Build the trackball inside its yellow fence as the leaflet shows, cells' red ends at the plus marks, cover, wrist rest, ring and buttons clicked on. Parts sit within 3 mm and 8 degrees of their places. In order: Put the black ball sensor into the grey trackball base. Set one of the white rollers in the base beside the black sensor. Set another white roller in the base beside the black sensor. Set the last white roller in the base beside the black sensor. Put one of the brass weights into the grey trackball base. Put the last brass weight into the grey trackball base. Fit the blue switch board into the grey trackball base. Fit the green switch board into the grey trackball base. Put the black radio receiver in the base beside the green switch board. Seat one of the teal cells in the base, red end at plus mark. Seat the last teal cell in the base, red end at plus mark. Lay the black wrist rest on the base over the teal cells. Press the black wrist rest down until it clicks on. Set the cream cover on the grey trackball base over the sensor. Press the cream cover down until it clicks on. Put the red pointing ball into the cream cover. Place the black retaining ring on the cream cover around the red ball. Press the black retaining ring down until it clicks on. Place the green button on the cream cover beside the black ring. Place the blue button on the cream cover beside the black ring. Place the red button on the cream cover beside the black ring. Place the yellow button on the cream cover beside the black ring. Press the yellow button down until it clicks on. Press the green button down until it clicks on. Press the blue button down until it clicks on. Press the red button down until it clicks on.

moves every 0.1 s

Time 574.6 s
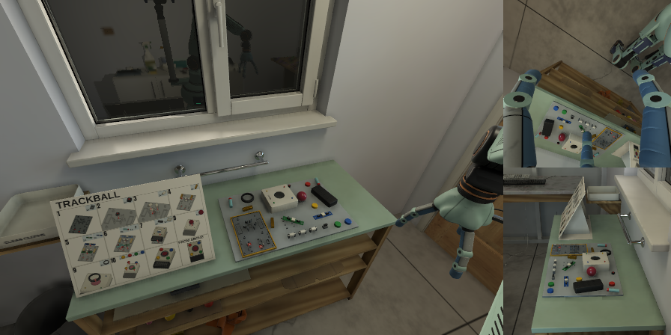C536 R615614338500600501406501465142t500418647i571541647m429541647e563516277 E481536

hold
B502498500
B509492499
B518485497
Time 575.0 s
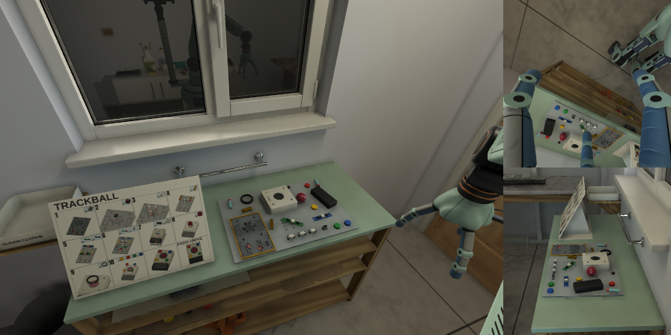C536 R615614338501600501406501465142t500418647i571541647m429541647e564516279 E481536

B526478496
B532472496
B536469496
B537468495
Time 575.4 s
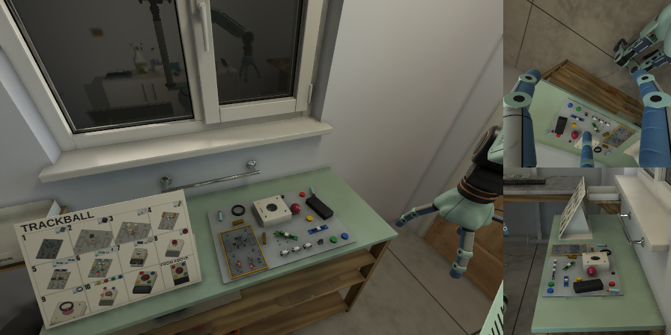C536 R615614338500600501406501465142t500418647i571541647m429541647e562516275 E481536

B537468495
B534471495
B529475496
B522481497
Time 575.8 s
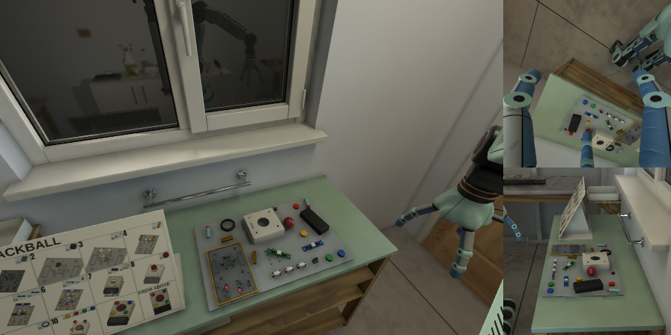C536 R615614338500600500406500465142t500418647i571541647m429541647e563516277 E481536

B514488498
hold
hold
hold
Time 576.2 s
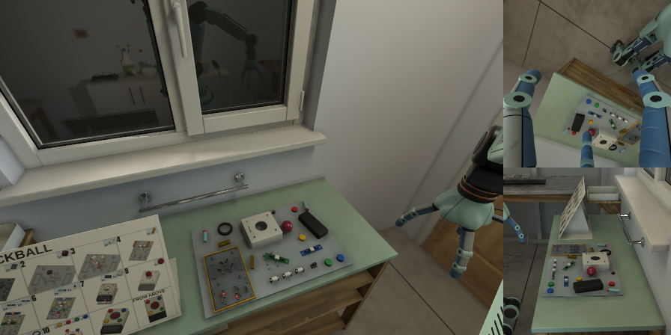C536 R615614338500600501406501465142t500418647i571541647m429541647e564516278 E481536

hold
hold
hold
hold
E500502
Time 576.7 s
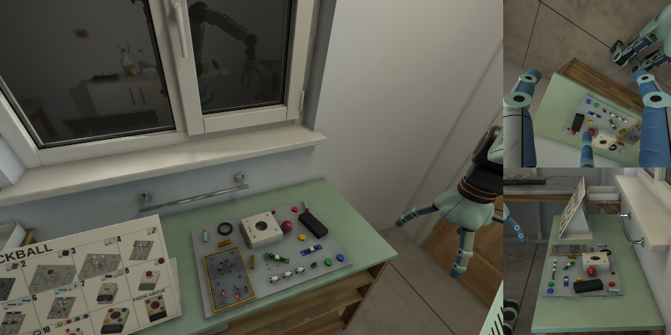C536 R615614338500600501406501465142t500418647i571541647m429541647e563516278 E481536

E502519
E505546
E508570
E508578
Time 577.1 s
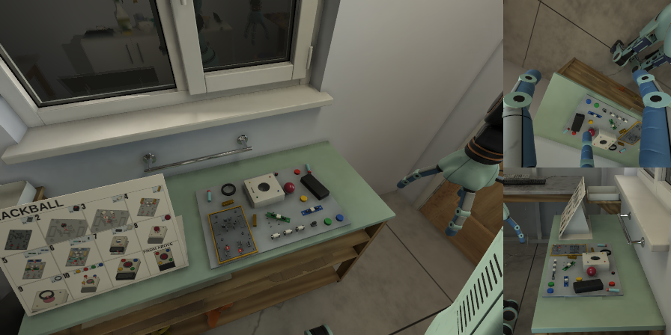C547 R617610338500600501406501467142t500418647i571541647m429541647e564512279 E482548

E506561
hold
hold
hold
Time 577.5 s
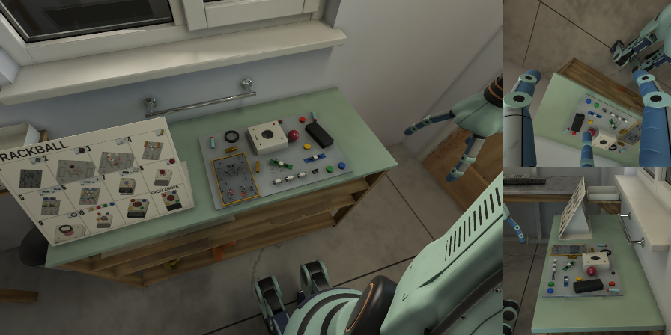C557 R618608339500600501405501468142t500418647i571541647m429541647e565510280 E483557

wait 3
Rt500501500i499499500m501499500
Rt500506500i492495501m508495501
Rt500524506i476486506m524486506
Rt500542506i471483505m529483505
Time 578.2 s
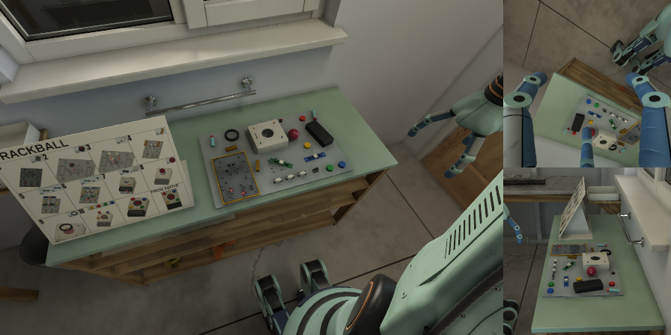C557 R618608339500600501405501468117t500432650i557533650m443533650e565510280 E483557

Rt500541504i471483503m529483503
Rt500528499i472484498m528484498
Rt500516496i478488496m522488496
Rt500512495i484491495m516491495
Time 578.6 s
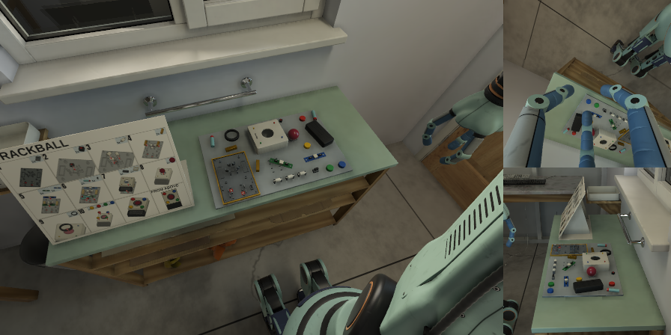C557 R618608339500600501405501468048t500468651i528516650m472516650e565510280 E483557

Rt500509495
hold
Rt500502499
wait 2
R494509506500503500500t500504499i494497498m506497498
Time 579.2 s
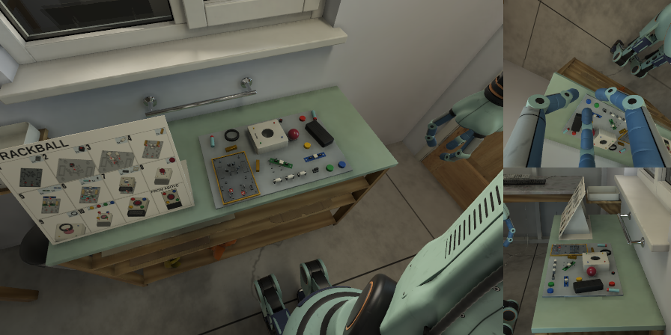C557 R618608339500600501405501468030t500477647i520511647m480511647e565510280 E483557

R486518513499508500500t500517492i479488488m521488488
R474522524499515500500t500508497i491495496m509495496
R464523534500521500500t500517492i480488487m520488487
R457523541500524500500t500492505i510506506m490506506
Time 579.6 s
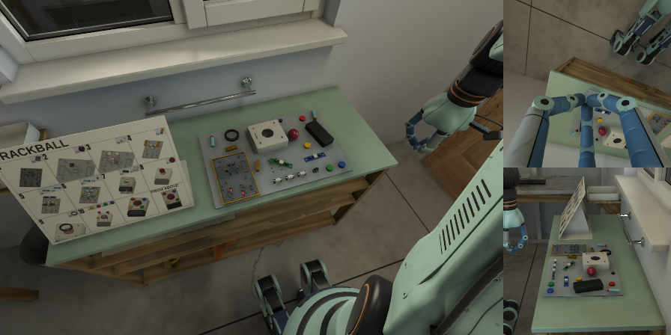C557 R608616349500600500401500489001t500490642i506503640m494503640e565512286 E483557

R455523543500526500500
R454524543501527500500
R454524543501526500500
R455523543501526500500
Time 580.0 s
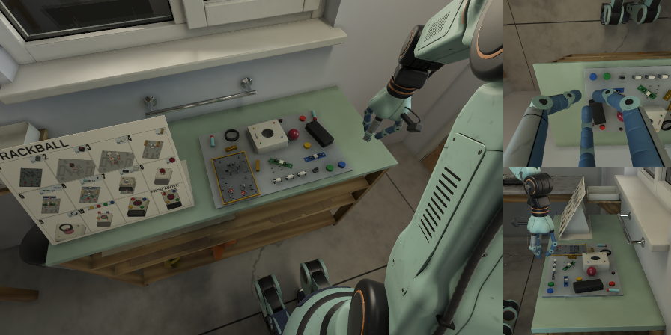C557 R587627367501600499404501528021t500481647i516509646m484509646e562518298 E483557

R455523544501526500500
R454523544501527501500
R455523543501527501500
R454523544501527500500
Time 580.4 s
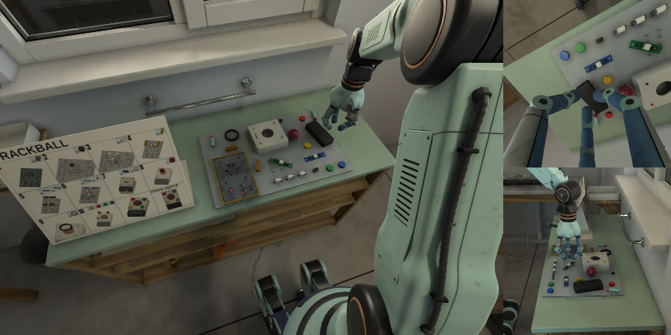C557 R570635383500600499419501559022t500481647i517510646m483510646e557530312 E483557

R454523544501526500500
R454523544501526500500
R455523543501526500500
R457523542501526500500
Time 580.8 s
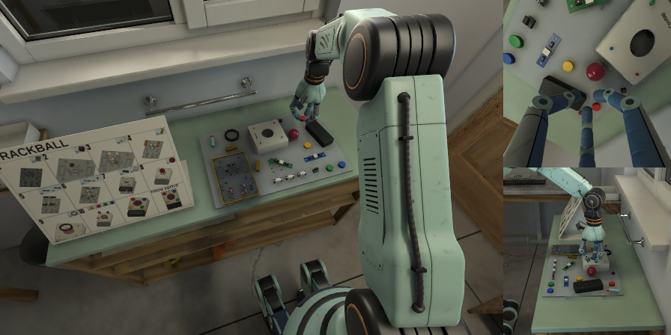C557 R549645402501600499449501586022t500481647i517510646m483510646e549547326 E483557

R461523538501523500500
R471524528501517500500
R483523518501511501500
R492516509
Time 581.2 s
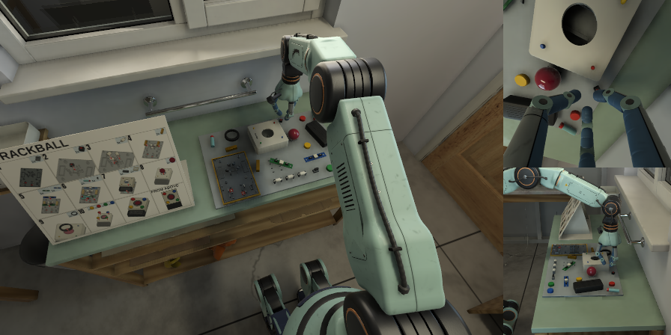C557 R533656416500600499478501598022t500481647i517510646m483510646e544567335 E483557

R498508503
R500502501501500500500
R501500500
hold
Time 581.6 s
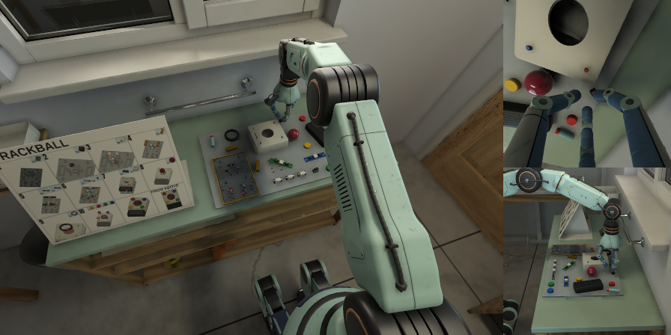C557 R532659417500600500479500598022t500481647i517510646m483510646e543569336 E483557

hold
hold
R499501503
R498501507
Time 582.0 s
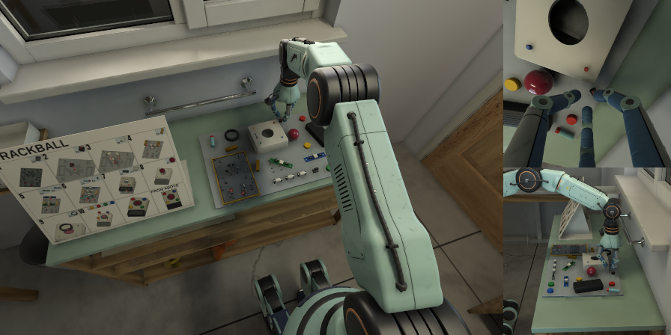C557 R532659418500600500479500598022t500481647i517510646m483510646e543569336 E483557

R498502508
R499503507
R499508505
R500514502
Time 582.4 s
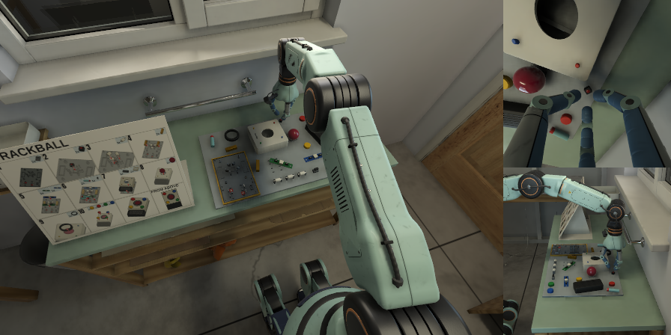C557 R532660420500600500479500598022t500481647i517510646m483510646e543576338 E483557

R500516500
R500515500
R500510500
R500506500
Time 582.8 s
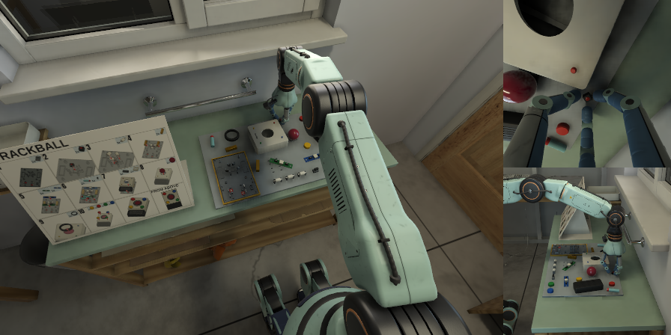C557 R532666420500600500479500598022t500481647i517510646m483510646e543579338 E483557

R500503500
hold
hold
R500501500
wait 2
R500501500
hold
Rt500505500i496498500m504498500
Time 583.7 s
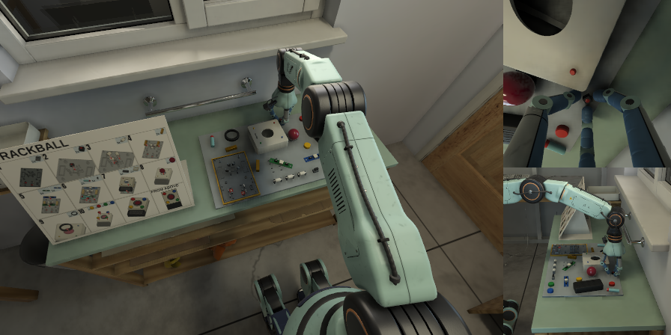C557 R532667421500600500479500598022t500481647i517510646m483510646e543580338 E483557

R500500500
Rt500506500
Rt500506499i496498500m504498500
R500500500t500506499i496498500m504498500
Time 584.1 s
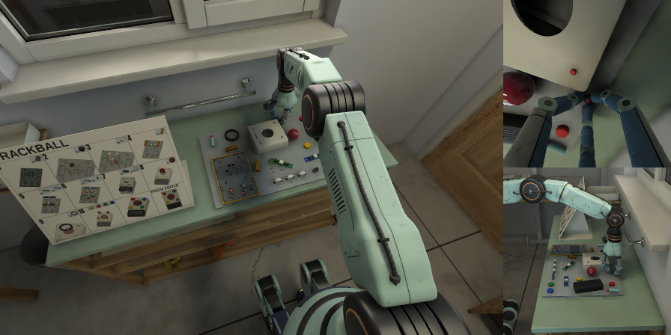C557 R532667420500600500479500598013t500487647i513508647m487508647e543579338 E483557

Rt500501499i498499500m500499500
Rt500503498i496497497m504497497
Rt500505497i495496496m506496496
Rt500504498i496497497m505497497
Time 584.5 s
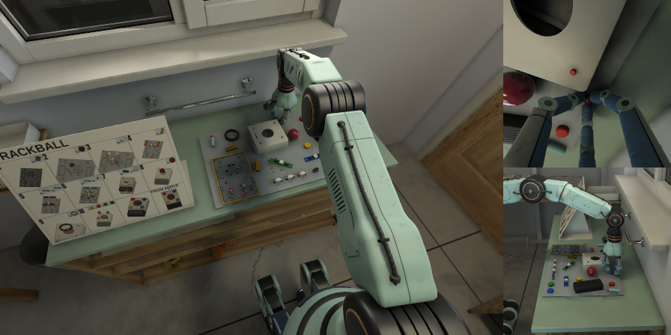C557 R532667420500600500479500598011t500487646i512507646m488507646e543579338 E483557

Ri497499499m503498499
hold
hold
Rt500503499m504497498
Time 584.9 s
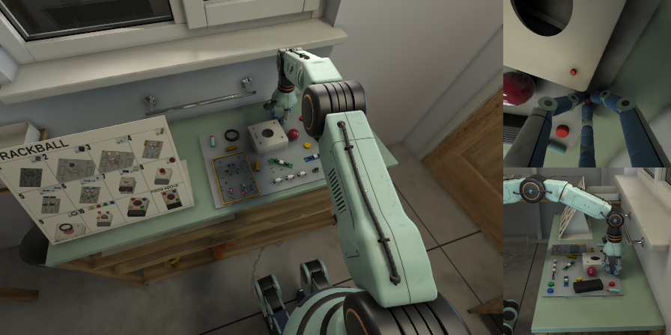C557 R532667420500600500479500598012t500487646i512507646m488507647e543579338 E483557

hold
hold
R500494500
R499486499500499500500
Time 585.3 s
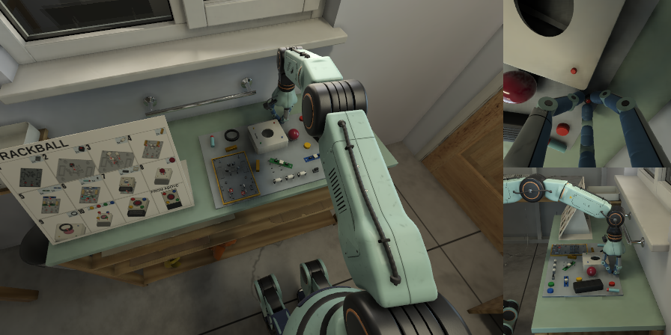C557 R532665420500600500479500598012t500487647i512507646m488507647e543579338 E483557

R495473494500493500500
R488464486500485500500
R478472472500471500500
R469486460500458500500i496498498
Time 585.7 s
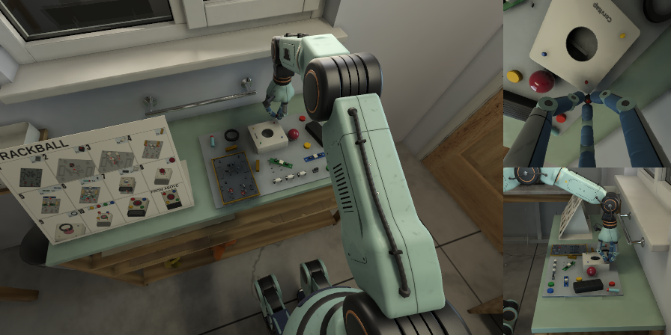C557 R524654411500600501448499585012t500487647i512507646m488507647e540563333 E483557

R463496454499451500500i496497498m505497498
R461500452499448500500t500504498i495497497m506497497
R460502450499446500500
R461503450499447500500m505497497
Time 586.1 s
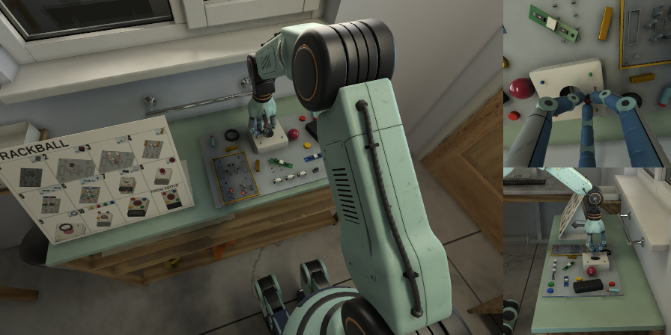C557 R508654390500600501403500523011t500487646i512507646m488507646e533546322 E483557

R461505450499446500500i495498498
R461506451499447500500
R462507452499448500500
R466508457499454500500
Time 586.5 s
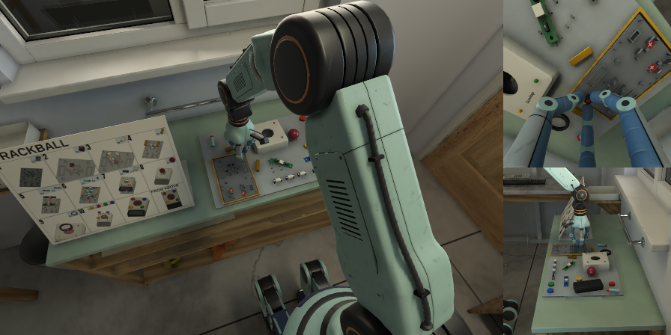C557 R492657368501600501415501447011t500487646i512507646m488507646e525537312 E483557

R475509469499466501500
R485510481499478501500
R493508491499489500500
R498505497
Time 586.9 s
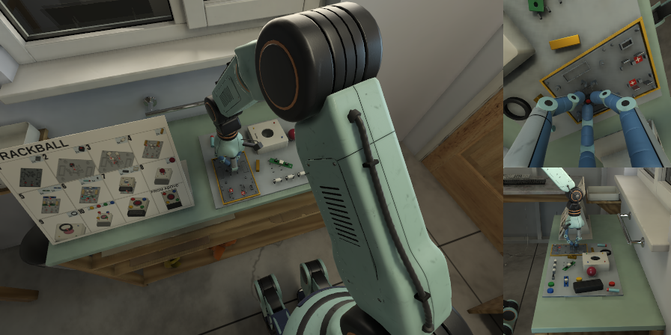C557 R486660360500600500434500425011t500487646i512507646m488507646e521537310 E483557

hold
hold
R500500501
hold
hold
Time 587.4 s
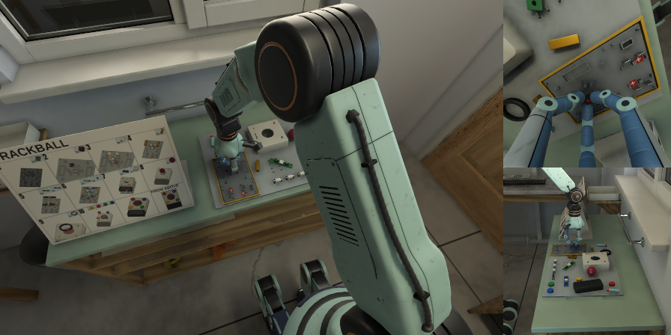C557 R486661360500600500433500425011t500487646i512507646m488507646e521537310 E483557

hold
R500501500500504500500
R501504499500507500500
R501508500500505500500
